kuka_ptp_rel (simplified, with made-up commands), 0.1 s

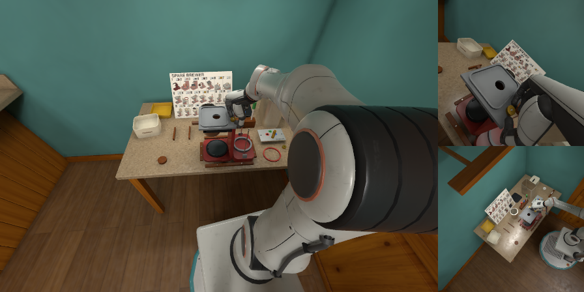R joints 16 -6 121 16 39 -53, 563 -71 272, 0 -1 -100, 99 15 0, 19, tips 24 38 154, 24 95 156, 9 62 105, -14 57 94, -30 55 84. Torso joints 474. Base. Camera 16 138 786, 62 -15 -77, -24 -97 0

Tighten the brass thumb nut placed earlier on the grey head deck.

PTP_REL {A1 0.31, A2 0.10, A3 -0.06, A4 1.18, A5 0.51, A6 -1.94}
GRIP(19.2)
